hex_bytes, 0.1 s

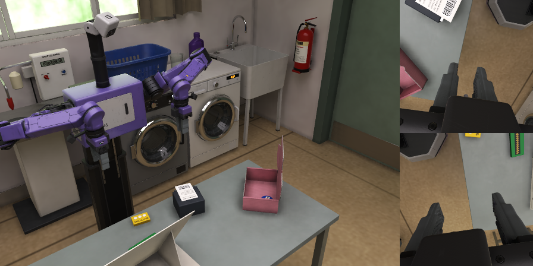R -407 752 1137, 1 100 0, 63 -1 -77, 69. L -98 754 1391, 1 100 -1, -63 2 77, 24. Base. Camera 1889, -1 49 87, 100 3 0

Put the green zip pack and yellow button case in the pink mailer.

804805806800800800453800800800800800800BE47AD8007DB
